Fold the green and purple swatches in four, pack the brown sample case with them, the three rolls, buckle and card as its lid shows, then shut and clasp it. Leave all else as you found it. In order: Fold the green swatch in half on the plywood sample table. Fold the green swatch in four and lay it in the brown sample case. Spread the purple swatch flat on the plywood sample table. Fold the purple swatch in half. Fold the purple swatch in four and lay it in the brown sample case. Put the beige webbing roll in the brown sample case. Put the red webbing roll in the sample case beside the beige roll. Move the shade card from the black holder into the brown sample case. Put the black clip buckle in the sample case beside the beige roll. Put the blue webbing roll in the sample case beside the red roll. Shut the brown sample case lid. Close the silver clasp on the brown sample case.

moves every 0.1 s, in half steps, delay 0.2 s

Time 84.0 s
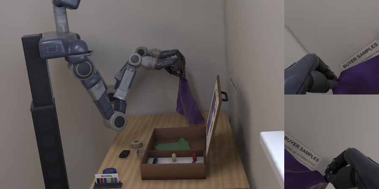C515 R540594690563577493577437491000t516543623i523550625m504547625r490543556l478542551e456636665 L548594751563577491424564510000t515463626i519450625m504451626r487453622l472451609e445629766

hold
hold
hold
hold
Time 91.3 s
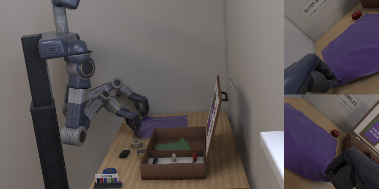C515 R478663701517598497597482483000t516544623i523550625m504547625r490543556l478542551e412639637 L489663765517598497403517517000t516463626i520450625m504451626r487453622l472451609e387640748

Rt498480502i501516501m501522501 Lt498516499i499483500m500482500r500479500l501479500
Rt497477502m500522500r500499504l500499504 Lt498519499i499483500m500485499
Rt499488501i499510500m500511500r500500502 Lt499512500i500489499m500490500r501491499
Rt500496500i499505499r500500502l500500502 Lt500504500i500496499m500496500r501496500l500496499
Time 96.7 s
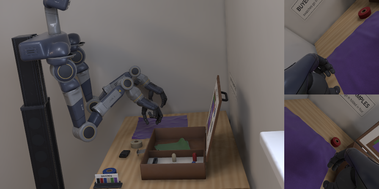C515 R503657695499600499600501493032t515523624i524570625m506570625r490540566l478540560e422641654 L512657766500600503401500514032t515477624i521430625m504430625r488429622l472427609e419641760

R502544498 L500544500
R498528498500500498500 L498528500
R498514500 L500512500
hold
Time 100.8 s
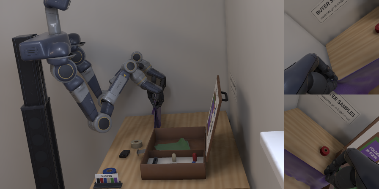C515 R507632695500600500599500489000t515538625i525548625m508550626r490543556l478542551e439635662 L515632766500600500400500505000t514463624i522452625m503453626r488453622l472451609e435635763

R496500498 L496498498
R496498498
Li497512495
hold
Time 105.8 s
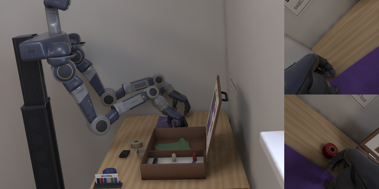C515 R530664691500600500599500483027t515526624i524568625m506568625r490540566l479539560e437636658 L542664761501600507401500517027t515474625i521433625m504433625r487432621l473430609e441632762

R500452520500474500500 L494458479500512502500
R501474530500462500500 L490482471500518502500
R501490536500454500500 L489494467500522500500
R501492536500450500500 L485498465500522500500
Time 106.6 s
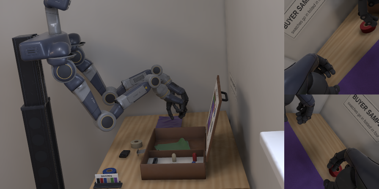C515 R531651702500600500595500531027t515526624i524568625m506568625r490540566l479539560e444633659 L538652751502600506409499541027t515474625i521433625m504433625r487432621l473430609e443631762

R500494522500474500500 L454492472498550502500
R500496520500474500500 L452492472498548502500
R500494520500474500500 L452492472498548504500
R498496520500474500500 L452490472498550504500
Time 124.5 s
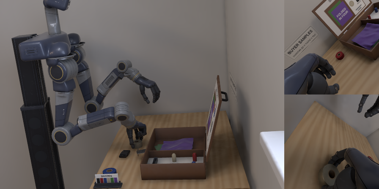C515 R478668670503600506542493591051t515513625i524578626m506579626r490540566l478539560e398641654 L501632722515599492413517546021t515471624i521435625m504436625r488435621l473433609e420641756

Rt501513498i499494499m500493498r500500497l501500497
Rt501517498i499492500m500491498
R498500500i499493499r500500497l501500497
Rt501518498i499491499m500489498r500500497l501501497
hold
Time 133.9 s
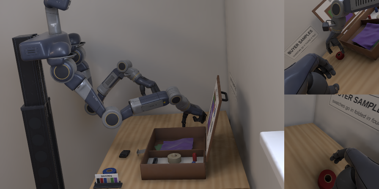C515 R550658693494594534595494532082t515498624i524595626m506595625r490540566l478539560e454627652 L501632722515599492413517546021t515471624i521435625m504436625r488435621l473433609e420640756

hold
hold
R500500498
hold
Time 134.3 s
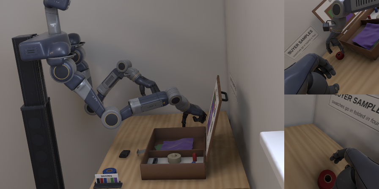C515 R550658692495594534595493532082t515498624i524595626m506595625r490540566l478539560e454627652 L501632722515599492413517546021t515471624i521435625m504436625r488435621l473433609e420640756

R498498498
hold
hold
hold
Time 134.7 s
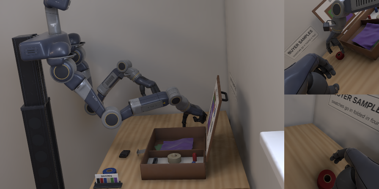C515 R550658692495594534595493532082t515498624i524595626m506595625r490540566l478539560e454627652 L501632722515599492413517546021t515471624i521435625m504436625r488435621l473433609e420640756

R498518500t500509500i500492500m500492500
R498538500t500512500i500489500m500488500
R500546500t500512500i500489500m500488500
R500540500t500511500i500489500m500488500
R498524500t500505500i500493500m500493500
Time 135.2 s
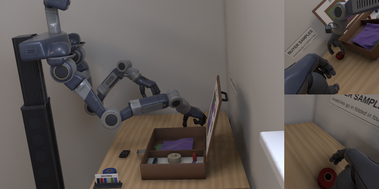C515 R550663692495594534595494532064t515508624i524586626m506586626r490540566l478539560e453628652 L501632722515599492413517546021t515471624i521435625m504436625r488435621l473433609e420640756

Rt500504500i500498500m500498500l500500499
R496502500500498500500t500510499i499497500m500496499r500500497l500500497
Rt501517498i499494499m500493498l501500497
Ri499493499m500492498r500500497
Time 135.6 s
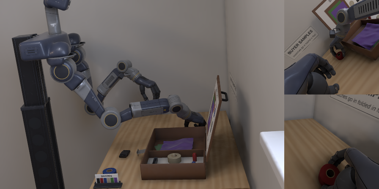C515 R551668692495594534595493532052t515513624i524580626m506580626r490540566l478539560e453628652 L501632722515599492413517546021t515471624i521435625m504436625r488435621l473433609e420640756

Rt501517498i499490499m500489498r500500497l501501498
Rt500517497l501501498
Rr500500497l500500498
Rr500500497l500500498
R498496502
R498476502r500501497l500501498
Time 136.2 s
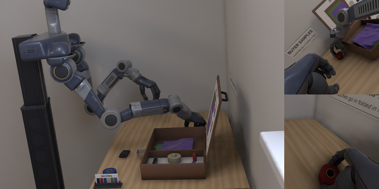C515 R551668692495594534594493533049t515515624i523579626m506579625r490540561l479540555e453628652 L501632722515599492413517546021t515471624i521435625m504436625r488435621l473433609e420640756

R498456500
R498464498
R498486500i500492499r499501499l500501499
hold
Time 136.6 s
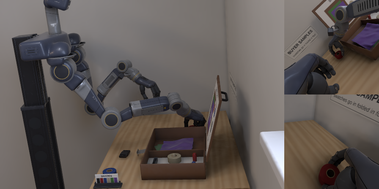C515 R551663692495594534594493532049t515515624i523578626m506579625r490541557l479541552e453628652 L501632722515599492413517546021t515471624i521435625m504436625r488435621l473433609e420640756

hold
Rr500502499
R498496500
R496496502
hold
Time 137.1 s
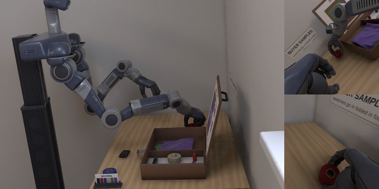C515 R551662692495594534594493532049t515515624i524578626m506579625r490542556l478542551e453627652 L501632722515599492413517546021t515471624i521435625m504436625r488435621l473433609e420640756

hold
R498498500
hold
R496490500500504500500
R482456500500520500500
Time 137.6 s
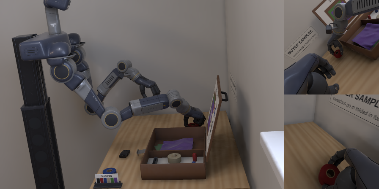C515 R550662692495594534594493532049t515515624i524578626m506579625r490543556l478542551e453627652 L501632722515599492413517546021t515471624i521435625m504436625r488435621l473433609e420640756

R468422497500538500500
R466416479500546500500
R470428453500544500500
R477450422502542500500
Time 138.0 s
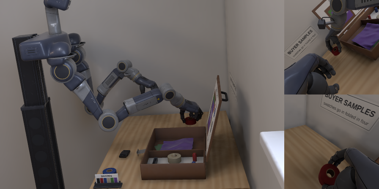C515 R547650692502594535599493514049t515515624i524578626m506579625r490543556l478542551e449630653 L501632722515599492413517546021t515471624i521435625m504436625r488435621l473433609e420640756

R483466396502542500500
R486472386500540502500
R486472386500540502500t502518497
R486472386500540500500
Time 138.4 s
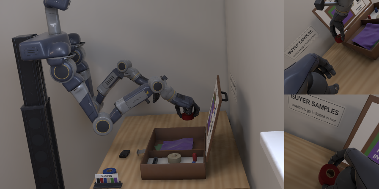C515 R543640673513593533598493482049t515515624i524578626m506579625r490543556l478542551e443634652 L501632722515599492413517546021t515471624i521435625m504436625r488435621l473433609e420640756

R483472388498540500500
R485476388498540502500
R487486391500540502500
R491510395500540500500
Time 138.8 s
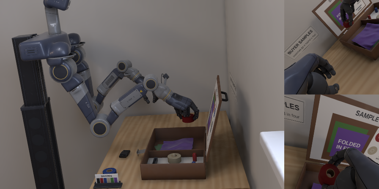C515 R540635649522594528588493454049t516515624i524578626m506579625r490543556l478542551e442635649 L501632722515599492413517546021t515471624i521435625m504436625r488435621l473433609e420640756

R492534401498540500500
R494552403498538500500
R496556403500538500500
R496560403500540500500
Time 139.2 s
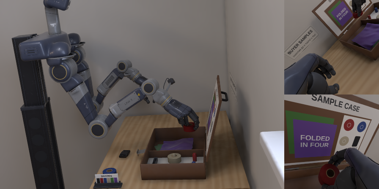C515 R539639626528594520571494429049t516515624i524578626m506579625r490543556l478542551e441635647 L501632722515599492413517546021t515471624i521435625m504436625r488435621l473433609e420640756

R498554411498536500500
R497532446498522500500
R498508482
hold
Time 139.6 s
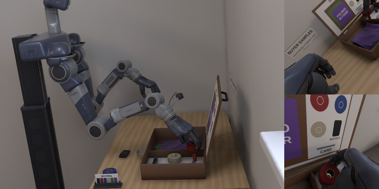C515 R539651605532594512549494413049t516515624i524578626m506579625r490543556l478542551e439635646 L501632722515599492413517546021t515471624i521435625m504436625r488435621l473433609e420640756

hold
hold
hold
R500506502
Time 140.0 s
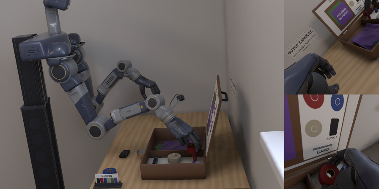C515 R539652605533594511548494413049t516515624i524578626m506579625r490543556l478542551e440635645 L501632722515599492413517546021t515471624i521435625m504436625r488435621l473433609e420640756

R502516500
R502522500
R500526500
R498528502
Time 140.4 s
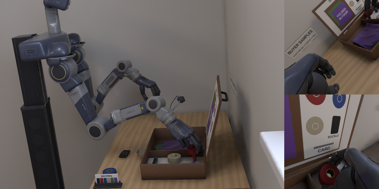C515 R540654605533594511548494413049t516515624i524578626m506579625r490543556l478542551e439635645 L501632722515599492413517546021t515471624i521435625m504436625r488435621l473433609e420640756

R498528502
R498528500
R498526500
R498516502
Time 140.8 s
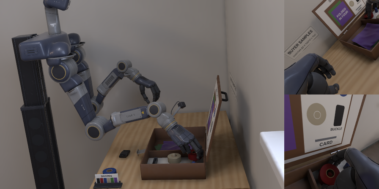C515 R540660605533594511548494413049t516514624i524578626m506579625r490543556l478542551e438636646 L501632722515599492413517546021t515471624i521435625m504436625r488435621l473433609e420640756

hold
Rt500518497m500491498
hold
Rt500514498i499494499m500493499
Rt500505500i500498500m500498500
Rt500499500i500501500m500501500
Rt500498500i500502500m500502500
Rt500497500i500503500m500503500
Rt500497500i500503500m500503500
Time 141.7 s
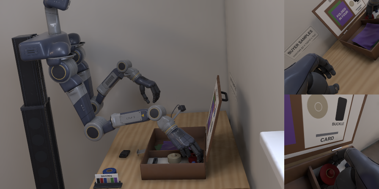C515 R540663605533594511548493413052t516513624i524580626m507580626r490543556l478542551e437637646 L501632722515599492413517546021t515471624i521435625m504436625r488435621l473433609e420640756

R498498500
hold
R498492500t500498500
R498472502
R498446502
R490430503i500501500r500499502l500499503
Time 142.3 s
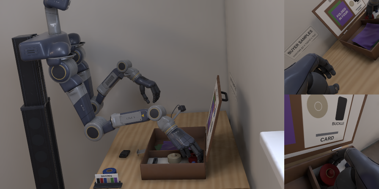C515 R540663605533594511548494413058t516510624i524583626m507583625r490543556l478542551e437637646 L501632722515599492413517546021t515471624i521435625m504436625r488435621l473433609e420640756

R478426504t500501500r500498506
R465422505r500498504l501497504
R461424507r500497504l501499504
R473452506r500498504l500500503
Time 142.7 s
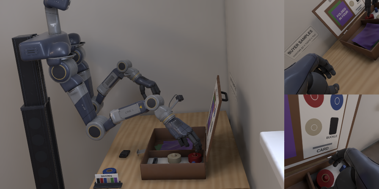C515 R537650605533594511548493413059t516509624i524583626m507583625r490542558l478541553e439636646 L501632722515599492413517546021t515471624i521435625m504436625r488435621l473433609e420640756

Rl500500504
Rt499500500l500500502
Rr500500502
R490498499t500504500i499496500m500496500r500501502l501500501
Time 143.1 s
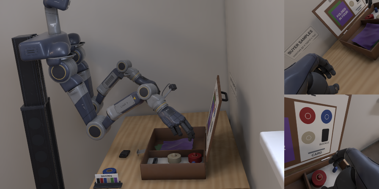C515 R532640606533594511548493413059t516510624i524584626m507583625r490539564l478540558e439636646 L501632722515599492413517546021t515471624i521435625m504436625r488435621l473433609e420640756

R451502486500502500500t500505500i499495500m500495500
R410510472t500505500m500495500
R390514467500504502500t500504500i500495500m500495500
R388512466500508504500t500504500i500495500m500495500
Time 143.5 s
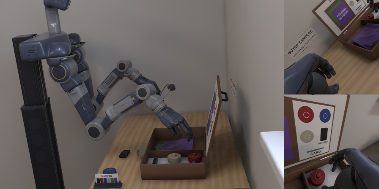C515 R528640605533594511548493412053t515513624i524581626m507580626r490540566l479539560e436637646 L501632722515599492413517546021t515471624i521435625m504436625r488435621l473433609e420640756

R393508465501520510500t500504500
R395508465503534516500l500500499
R395506463502540520500t500508499i500496499m500496499r500500498l500500498
R395506463500542522500t500501500i501500500m499500500r500501500l500499500
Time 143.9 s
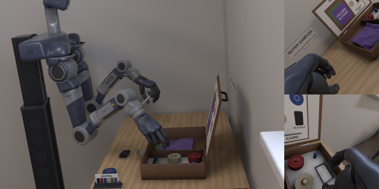C515 R505643597530595509541495409042t515518624i523575626m507575625r490540566l479539560e422641648 L501632722515599492413517546021t515471624i521435625m504436625r488435621l473433609e420640756

R395508461500542522500i500501500m500501500r500500501l500500501
R395512461502542520500r500500501l500500501
R395518463502538518500
R397524463500534518500
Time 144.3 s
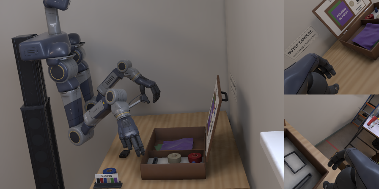C515 R481645588518598502512500401038t515521624i524574625m506573625r490540566l479539559e417642649 L501632722515599492413517546021t515471624i521435625m504436625r488435621l473433609e420640756

R399528463500534518500
R405528464501532516500
R440518479501520510500
R478504494
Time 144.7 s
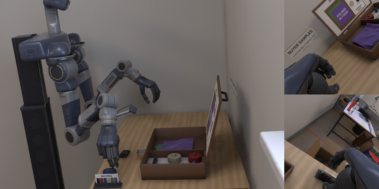C515 R456650579503600500481501402040t515520624i523575625m507574625r490540566l479539560e412642651 L501632722515599492413517546021t515471624i521435625m504436625r488435621l473433609e420640756

hold
hold
hold
hold
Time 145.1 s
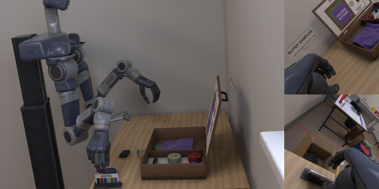C515 R451652577500600500476500403040t515520624i523575625m507574625r490540566l479539560e411642651 L501632722515599492413517546021t515471624i521435625m504436625r488435621l473433609e420640756

R498520502t500505500i500495500m500495500
R498540502
R498546504t500505500i500495500m500495500
R498542504t500504500i500495500m500495500
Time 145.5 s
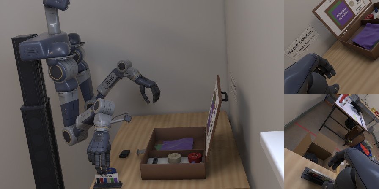C515 R451655577500600500476500403035t515522624i523572625m507572625r490540566l479539560e410642652 L501632722515599492413517546021t515471624i521435625m504436625r488435621l473433609e420640756

R498524502t500504500i500495500m500495500
Rt500504500i500495500m500495500
R498500502t500504500i500495500m500495500
R498500502t500504500i500495500m500495500
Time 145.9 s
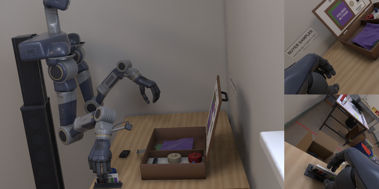C515 R451662577500600500476500403024t515527624i523566625m507565625r490540566l479539560e405642654 L501632722515599492413517546021t515471624i521435625m504436625r488435621l473433609e420640756

Rt500504500i500495500m500495500
Rt500505500i500495500m500495500
Rt499505500i500495500m500495500
Rt499505500i500494500m500495500
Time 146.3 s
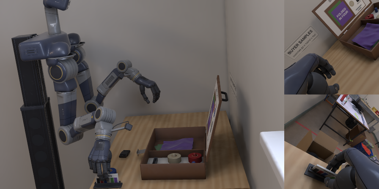C515 R451662578500600500476500403013t516532624i523560626m507559625r490540566l479539560e405642654 L501632722515599492413517546021t515471624i521435625m504436625r488435621l473433609e420640756

Rt500505500i500494500m500494500
Rt500505500i500494500m500495500
Rt500503499i500498499m500498499
R498498500t501508497i499497498m499496497r500500498l500500498
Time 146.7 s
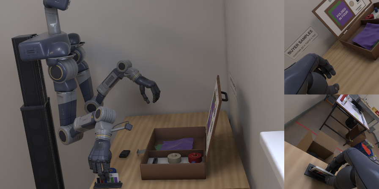C515 R451662577500600500476500403002t515536625i524553626m507554626r490540566l479539560e405642654 L501632722515599492413517546021t515471624i521435625m504436625r488435621l473433609e420640756

R498490500t502514495i498495497m499494496r500500497l501500497
R498478502t502516494i499497497r500500497
R500462502t502518494i499495497m499492497r500500497l501501497
R498452500t502516495r500500497
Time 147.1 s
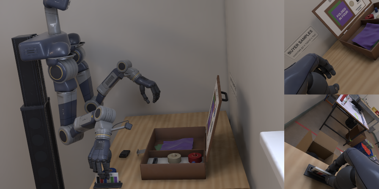C515 R451661577500600500476500403000t515537625i523550626m506553625r490540564l479539558e405642654 L501632722515599492413517546021t515471624i521435625m504436625r488435621l473433609e420640756

R498466500i498492496r500500497l500500498
Ri498491497r500500497l500500498
R498498502
Rt501514495r500501497l500501498
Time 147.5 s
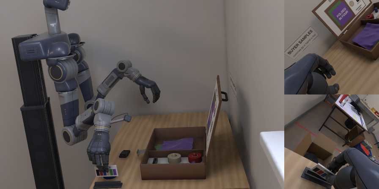C515 R451653577500600500476500403000t515539624i524553625m506553626r490540561l479540555e410642652 L501632722515599492413517546021t515471624i521435625m504436625r488435621l473433609e420640756

R502496502498498500500
R523480512498480500500
R544462522500462500500r499501499l500501498
R556452527500454500500
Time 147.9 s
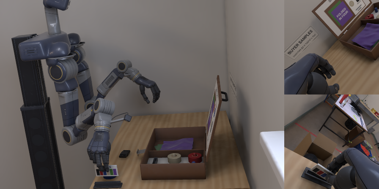C515 R452653578500600500478500402000t515539624i524552626m506553626r490541558l479541553e410642652 L501632722515599492413517546021t515471624i521435625m504436625r488435621l473433609e420640756

R558452527500452500500
R554454527500452500500r500501499
R554458527500452500500
R556466529500452500500
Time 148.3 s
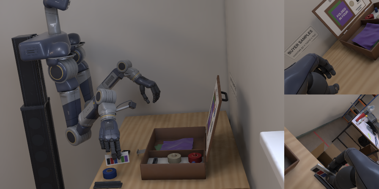C515 R464643583500600500513500401000t515539624i524552626m506553626r490542557l478542551e415642650 L501632722515599492413517546021t515471624i521435625m504436625r488435621l473433609e420640756

R558478531500452500500
R559492533500452500500
R561500533500452498500
R559506533500452498500
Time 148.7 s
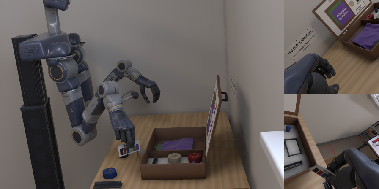C515 R477637590500600499548500412000t515539624i524552626m506553626r490542556l478542551e422641647 L501632722515599492413517546021t515471624i521435625m504436625r488435621l473433609e420640756

R559508533500452498500
R556512531500452498500
R548518528500452500500
R532530521500452500500
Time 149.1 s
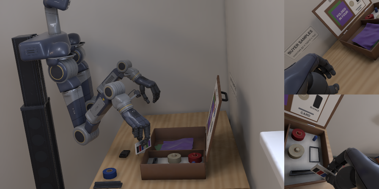C515 R490639597500600499576499435000t515539624i524552626m506553626r490542556l478542551e424640646 L501632722515599492413517546021t515471624i521435625m504436625r488435621l473433609e420640756

R521540516500452498500
R511548513502454498500
R505550508502456500500
R502532504500472498500
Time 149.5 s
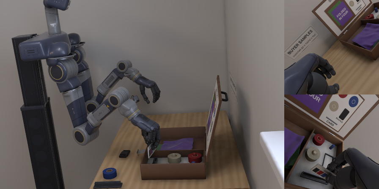C515 R498646601500600500594500467000t515539624i524552626m506553626r490542556l478542551e424640646 L501632722515599492413517546021t515471624i521435625m504436625r488435621l473433609e420640756

hold
hold
hold
R498498502
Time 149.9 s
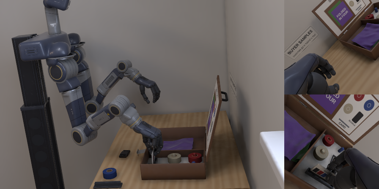C515 R498652602501600500599499483000t515539624i524552626m506553626r490542556l478542551e422641646 L501632722515599492413517546021t515471624i521435625m504436625r488435621l473433609e420640756

R498500502
R498510500500502500500
R498522500500504500500t500514495m500491495r500501500
R498530500500504500500
R498530502
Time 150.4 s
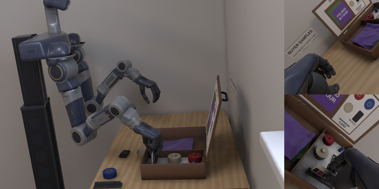C515 R498655602501600500598499481000t515539624i524552626m506553626r490542556l478542551e421641647 L501632722515599492413517546021t515471624i521435625m504436625r488435621l473433609e420640756

R498520502
hold
hold
hold
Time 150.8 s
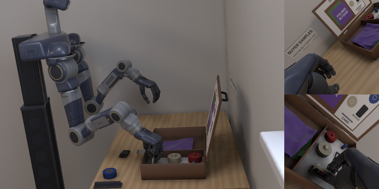C515 R498659602501600500598500481000t515539624i524552626m507553626r490543556l478542551e418641648 L501632722515599492413517546021t515471624i521435625m504436625r488435621l473433609e420640756

Rt500507498i499496498m499496498
Rt500501500i500499500m500499500
Rt500499500i500502500m500501500
Rt500498500i500503500m500503500
Rt500497499i500505500m500504499
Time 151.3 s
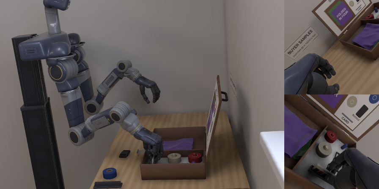C515 R498659602501600500598499481001t515537625i524553626m507553626r490543556l478542551e418641648 L501632722515599492413517546021t515471624i521435625m504436625r488435621l473433609e420640756

Rt500492500i500510500m500509500r500499502l500499501
Rt500494500m500508500r500500504l500498505
Rr500499504l500499504
Ri500501500l501498504
